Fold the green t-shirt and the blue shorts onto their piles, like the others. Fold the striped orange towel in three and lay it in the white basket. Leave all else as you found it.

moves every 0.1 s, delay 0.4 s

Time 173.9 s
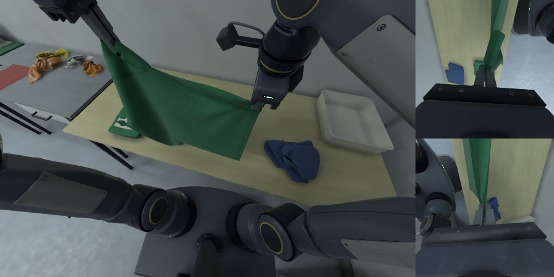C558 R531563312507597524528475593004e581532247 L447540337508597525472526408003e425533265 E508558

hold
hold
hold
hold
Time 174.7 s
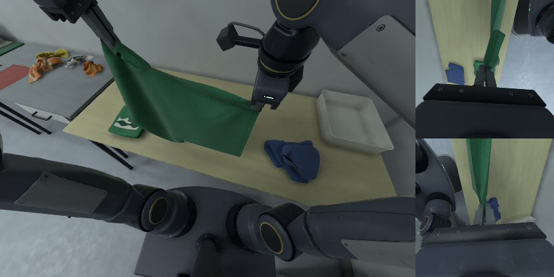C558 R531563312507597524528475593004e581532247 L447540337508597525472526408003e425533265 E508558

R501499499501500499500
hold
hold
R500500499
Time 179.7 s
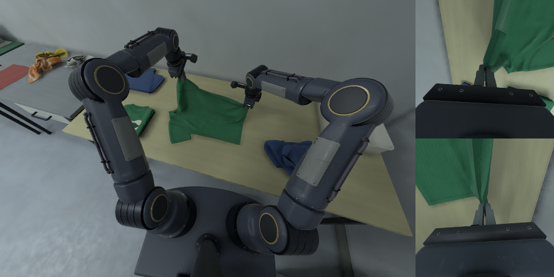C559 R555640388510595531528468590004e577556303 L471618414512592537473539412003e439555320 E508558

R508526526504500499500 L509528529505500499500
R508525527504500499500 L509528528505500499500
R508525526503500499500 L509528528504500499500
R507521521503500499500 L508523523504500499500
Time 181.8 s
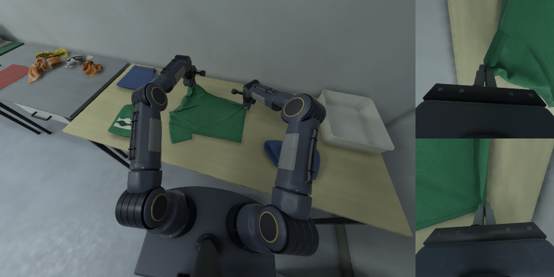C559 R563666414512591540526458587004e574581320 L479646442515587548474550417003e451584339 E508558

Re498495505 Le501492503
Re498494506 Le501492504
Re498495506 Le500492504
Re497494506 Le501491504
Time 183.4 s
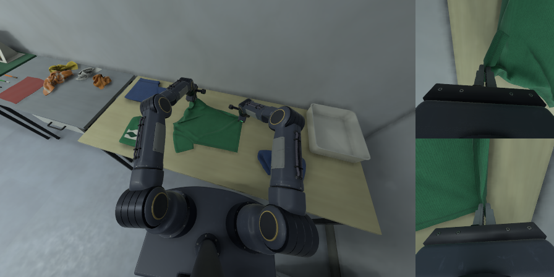C559 R563697414513591540526458587004e571600326 L479676442515587548474550417003e451599342 E508558

hold
hold
hold
hold
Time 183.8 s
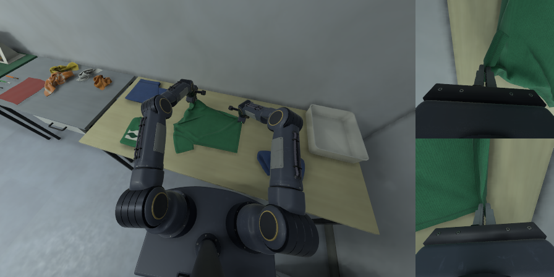C559 R563699414513591541526457587004e571601326 L479678442515587548474550417003e451600343 E508558

L500498498
R500498498 L500498497 B501501500
R501498497 L500499496 B501502499
R501499497 L500499496 B502503498
R501499497 L500499495 B503503498
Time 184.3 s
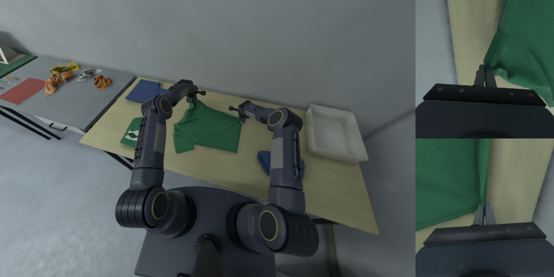C559 R563699414513591541526458587004e571601326 L479678442515587548474550417003e451600343 E508558

R501499496 L501498494500499500500 B504504498
R501499495500499500500 L501499494 B504506497
R501498495 L501498492 B505507496
R501498494 L500499491501499500500 B506507496
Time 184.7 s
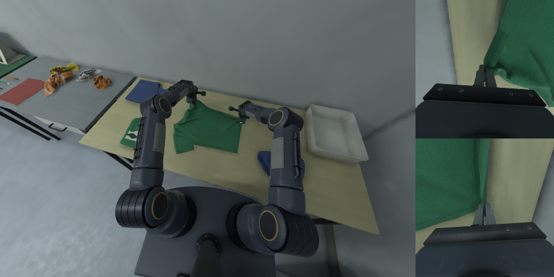C559 R563699413513591541526458587004e571600326 L479678441515587548474550417003e451598342 E508558

R502499494501499500500 L501499491 B506508496
R502500493 L502499490500499500500 B507509495
R502499493500499500500 L500498489500499500500 B508510494
R502499492500499500500 L501498489500499500500 B508510494
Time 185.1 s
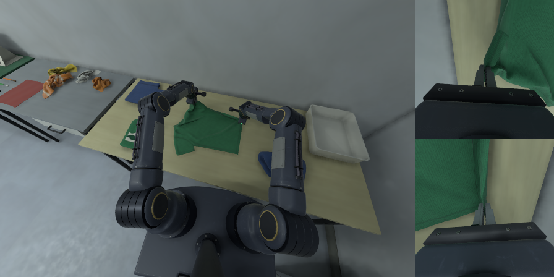C559 R563698411512591540526458587004e572598326 L480678439514586548476550417003e450594342 E508558

R503499491500499500500 L501499488500499500500 B508511494
R502498491500499500500 L501499487500498500500 B509511494
R502498491500498500500 L502499487 B510512493
R503500491 L502499487500499500500 B510513493
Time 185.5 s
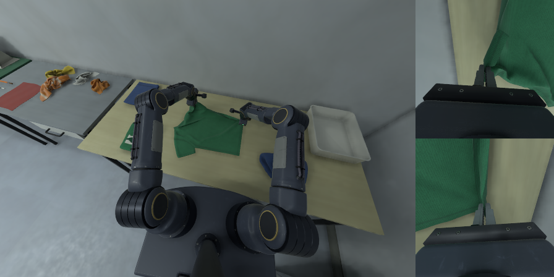C559 R564699408511591541524458587004e574596325 L480678435513587548477550417003e450590340 E508558

R504500490 L502499486500499500500 B510514493
R502498490500499500500 L501499486500498500500 B510513493
R503498490500498500500 L502498485 B511513492
R504499490501498500500 L502499485500499500500 B511514492
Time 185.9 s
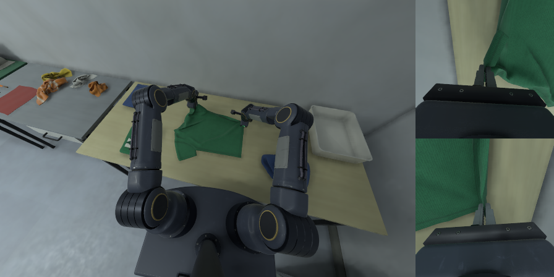C559 R565699405510591541522458588004e575593324 L481678430512587548478550416003e450585339 E508558

R504500490 L502499485501498500500 B511514492
R502499490500498500500 L502499485 B511514492
R503499490 L503498485500498500500 B511514492
R504499490500499500500 L503500486 B511514493
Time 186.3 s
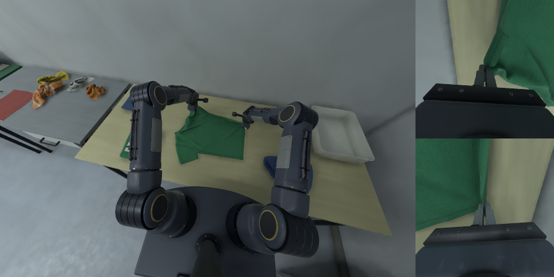C559 R567698401509591541521458588004e576590323 L481678424511587549480550416003e452579337 E508558

R504499490501499500500 L502500486500499500500 B511514493
R503499490500498500500 L503498486500499500500 B511514493
R503499491 L502499486500498500500 B510513493
R504499491500499500500 L503499486 B510512493
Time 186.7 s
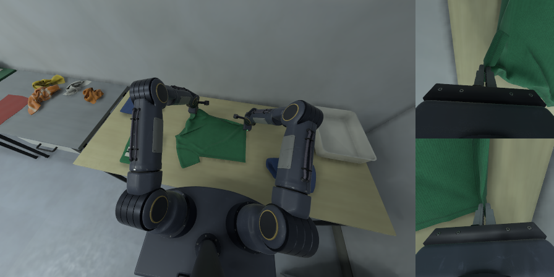C559 R568698398509591541519458589004e577587322 L482678418510587549482550415003e455575335 E508558

R504499491501499500500 L502499487 B510512493
R503499492501498500500 L502499489500499500500 B509512493
R502499492 L502499488500498500500 B508512494
R503499492 L502499489 B508510494
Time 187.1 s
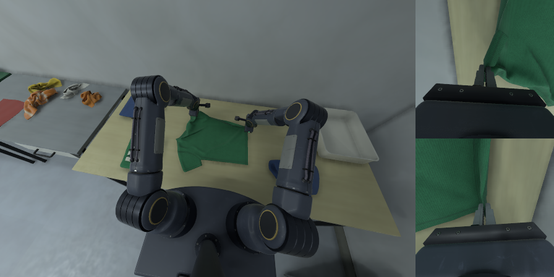C559 R570698394508591541517458589004e578585321 L484678413509587549484550415003e459571333 E508558

R502499492500499500500 L502499489 B508509495
R503500494 L502499490500499500500 B507509495
R502500494500499500500 L501499491 B506509495
R502499494 L501499492501499500500 B506508495
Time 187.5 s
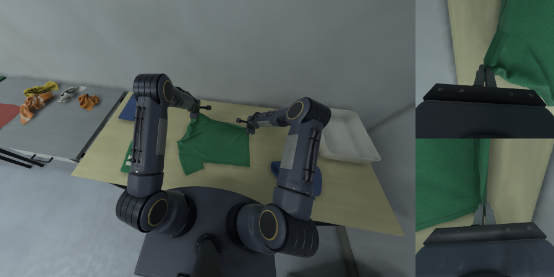C559 R571698391507590542515457589004e579583320 L485678408509587549486550415003e463568331 E508558

R502498495 L502499493 B506507496
R501499496500499500500 L502500494500499500500 B504505497
R501499496 L501499494 B504505498
R501499496 L500499495 B503504498
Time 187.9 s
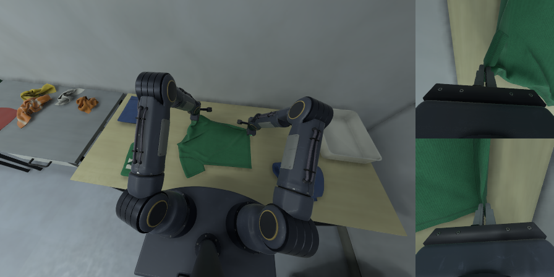C559 R572698389506591542514458590004e579582319 L485678405508586550487550415003e466566329 E508558

L500499497
R500500498 B501502499
L501498498
R500499499 L500499499
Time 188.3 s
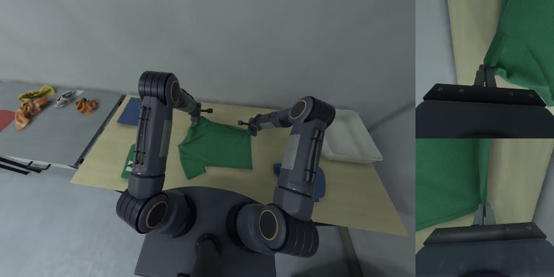C559 R572698387506591542513458590004e579581319 L486678403508586550488550414003e467565328 E508558

hold
hold
hold
hold
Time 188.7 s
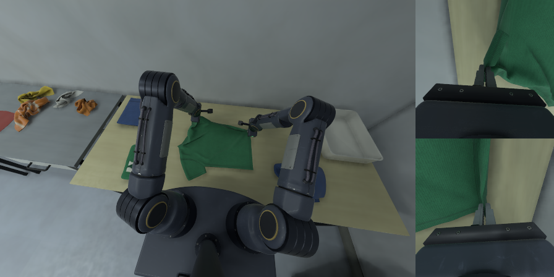C559 R572699387506591542513458590004e579581319 L486678403508586550488550414003e468565327 E508558

E491505
E476512
E464518
E468516
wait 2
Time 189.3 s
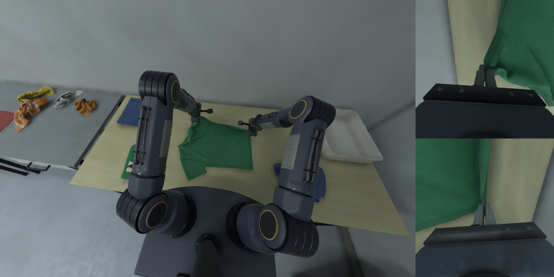C559 R570698388505591542512458590004e578580320 L483678403507586550489550414003e466564327 E507558

hold
hold
hold
hold
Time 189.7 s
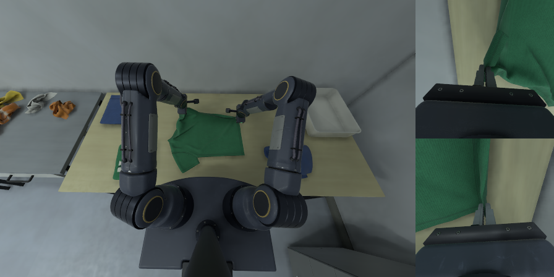C563 R551697397500591542501458591004e566579330 L462677400501586550499550414003e455563323 E500562

hold
R500499500499500500500 L499503503499500500500
R500500501498500500500 L498507508498500500500
R499501502497500500500 L497512514497500500500
R498501503497500500500 L497515518496500500500
R499500504496500500500 L496518520496500500500
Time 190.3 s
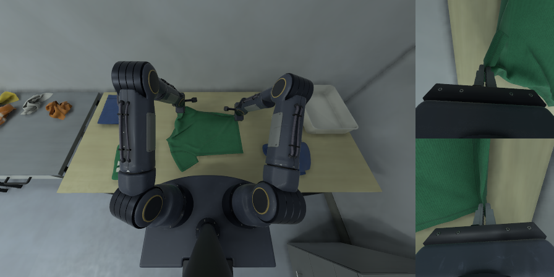C563 R550697397500591541500459591004e567580330 L462677401500587550500550413003e454564324 E500562

R500500504496500500500 L496517520496500500500
R500500503496500500500 L497517520496500500500
R499501503496500500500 L497517520496500500500
R499501504495500500500 L497517520496500500500
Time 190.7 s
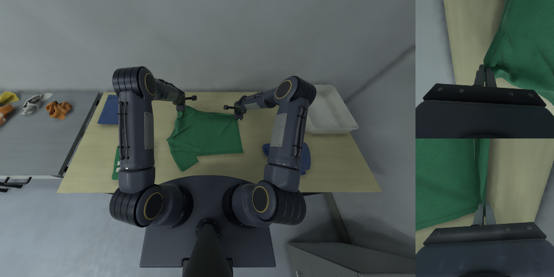C563 R549698399500593537500463593004e571584330 L460684408500590545500545410003e448573329 E500562

R500500504495500500500 L497516519496499500500
R500500502497500500500 L497513515497499500500
R500500501498500500500 L498509511498500500500
L498504505499500500500
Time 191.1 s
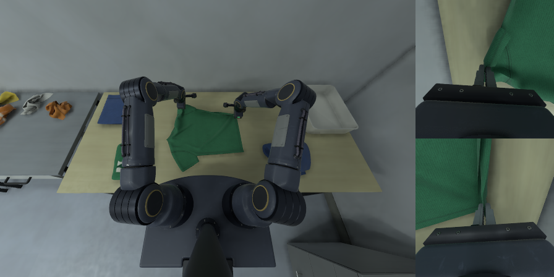C563 R549698400500595530500470595004e574588331 L459691417500592538500538408003e444588334 E500562

hold
hold
hold
hold
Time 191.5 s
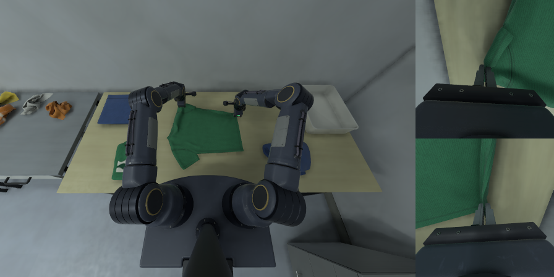C563 R549699401500597526500474597004e575591332 L458696422500594534500534406003e444598337 E500562

hold
R499499500
hold
hold
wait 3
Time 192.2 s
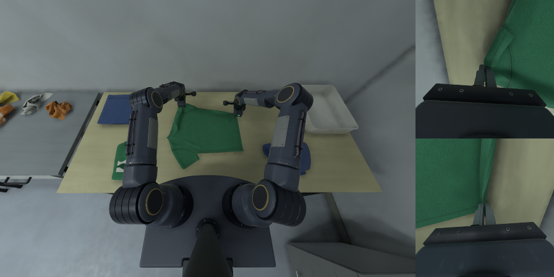C563 R549699402500597526500474597004e574591332 L458696422500594534500534406003e444598337 E500562

R500497498 L500494496
R500496498501500500500 L499488493
R500494497503500500500 L499481488501500500500
R500493496503500500500 L499478485
R500492496504500500500 L499477482502500500500
R500492496504500500500 L499478480
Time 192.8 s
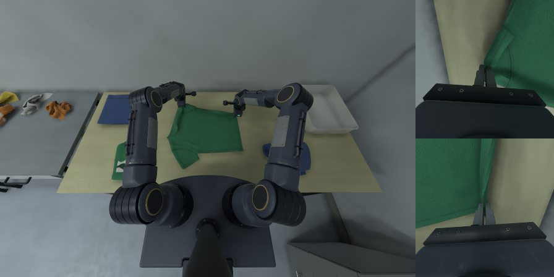C563 R549698401500596527500473596004e574590331 L458694421500594535500535406003e444595336 E500562

R500492496504500500500 L500480478502500500500
R500492496504500499500 L500482477
R499491495505500500500 L500484476502500500500
R500490495505500500500 L500486476502500500500
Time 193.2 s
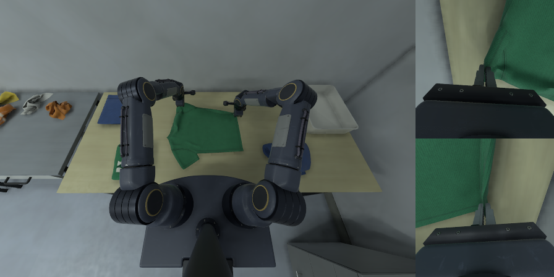C563 R549695400500595532500468595004e574585330 L458685414500593537500537407003e442581332 E500562

R500491495505500500500 L501488474503500500500
R500493495505500500500 L501491473503500500500
R500496494506500500500 L502496472503500500500
R500499494506500500500 L502500473503500501500
